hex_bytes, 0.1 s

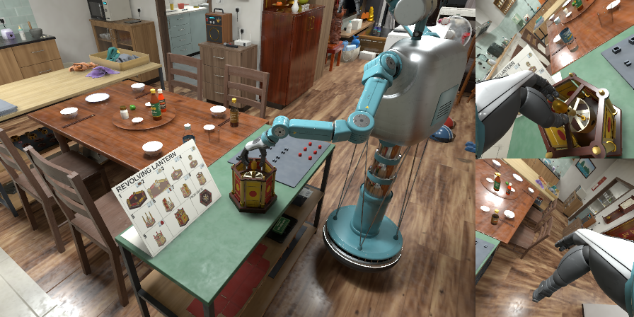R 586 236 1747, 0 100 0, -62 0 78, 96, tips 15 -12 123, 21 106 124, 4 106 125. L 68 724 1053, 1 100 1, 96 -1 -29, 43, tips 15 -18 125, 21 -76 126, 4 -76 125. Base. Camera 927, 0 55 83, 100 0 0

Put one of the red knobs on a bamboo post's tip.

80080080080080080000080080080080080080080080080089084E7598018017C68E4800800800800800800800800800800800800
